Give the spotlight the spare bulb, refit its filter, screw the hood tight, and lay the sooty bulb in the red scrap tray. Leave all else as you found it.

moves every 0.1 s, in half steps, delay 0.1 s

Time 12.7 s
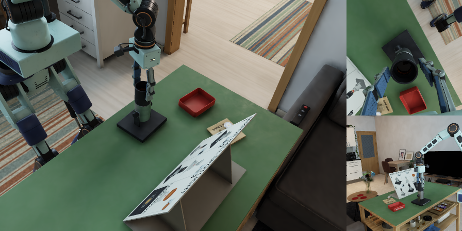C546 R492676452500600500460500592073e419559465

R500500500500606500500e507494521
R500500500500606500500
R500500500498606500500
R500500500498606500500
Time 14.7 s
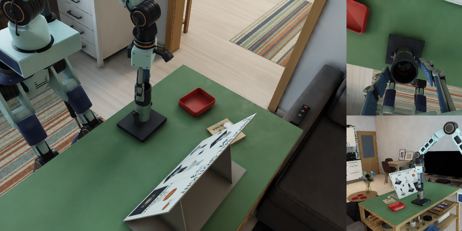C546 R492676452500600500483500401073e428556487

hold
R500500500500498500460
R500500500500500500460
R500500500500500500460
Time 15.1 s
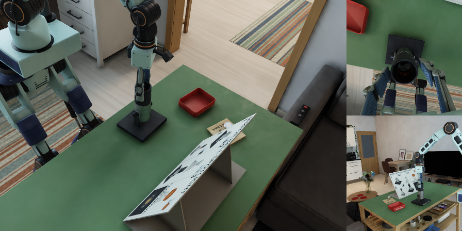C546 R492676452500600500483500401070e428556487

R500500500500500500460
R500500500500500500460
R500500500500500500490
R500500500500492500490
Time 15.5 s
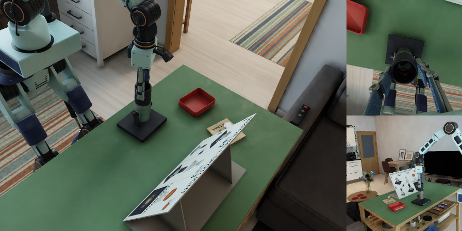C546 R492676452500600500483500402056e428556487

R500500500500454500490
R500500500500414500500e489498478
R500500500502398500500
R500500500502394500500
